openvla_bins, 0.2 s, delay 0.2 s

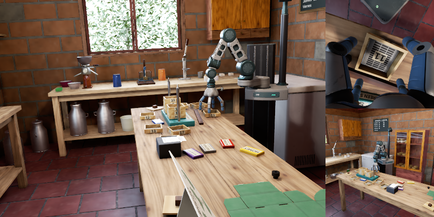R 361 0 2193, 5 97 22, -33 23 -92, 145, tips 0 -81 158, 82 0 158, 0 82 158, -82 0 158. Base. Camera 567, -5 -97 -22

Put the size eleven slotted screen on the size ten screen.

128 134 129 128 128 128 185 128 129 128 122 128 128 128 122 128 133 128 128 128 128 128
